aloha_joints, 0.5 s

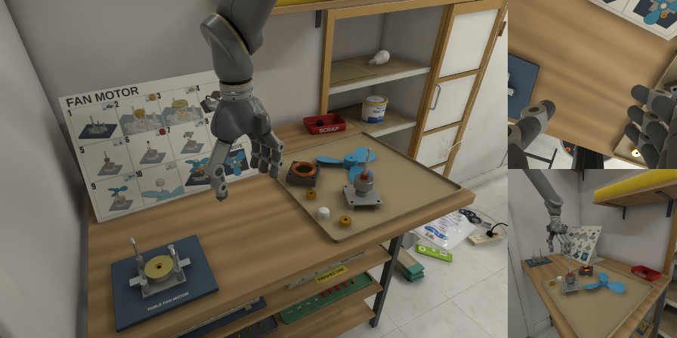R joints -34 57 -10 83 1 48 74, 622 281 121, 0 0 -100, 36 -93 0, 99, tips 0 -63 177, 30 60 178, 0 59 178, -30 59 178. Torso joints 903. Base. Camera 117 463 488, 78 -32 -55, -41 -91 -5
[-0.586, 0.989, -0.183, 1.457, 0.017, 0.837, 1.290, 0.65, 0.000, -0.063, 0.177, 0.030, 0.060, 0.178, 0.000, 0.059, 0.178, -0.030, 0.059, 0.178, 0.903, 0.000, 0.000, 0.000]

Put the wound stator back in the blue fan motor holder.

[-0.486, 1.042, -0.314, 1.455, 0.211, 0.823, 1.610, 0.67, 0.000, -0.064, 0.176, 0.030, 0.062, 0.178, 0.000, 0.062, 0.178, -0.030, 0.062, 0.178, 0.903, 0.000, 0.000, 0.000]
